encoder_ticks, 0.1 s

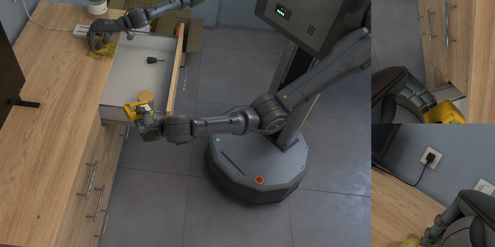R joints -1 41 99 -9 -49 64, 602 -641 805, 42 -22 -88, 68 -57 47, 0, tips 16 44 149, 29 56 148, 8 59 150, -12 51 67, -26 50 60. L joints 48 -7 62 44 -91 98, 707 -138 914, -19 -97 -14, -21 -10 97, 20, tips 18 -36 148, 25 -74 149, 5 -74 149, -15 -74 145, -32 -72 130. Torso joints 742. Camera 1109 498 1863, -43 -43 -80, -77 64 7
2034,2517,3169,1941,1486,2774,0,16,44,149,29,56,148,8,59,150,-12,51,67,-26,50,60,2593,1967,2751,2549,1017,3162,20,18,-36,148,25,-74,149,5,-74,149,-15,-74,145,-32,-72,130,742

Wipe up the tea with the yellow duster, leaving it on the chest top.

2074,2463,3167,1911,1455,2739,0,24,91,125,21,38,139,4,37,136,-12,51,67,-25,49,61,2592,1968,2754,2550,1016,3162,5,17,-62,139,24,-58,144,6,-67,147,-14,-70,144,-31,-71,130,742
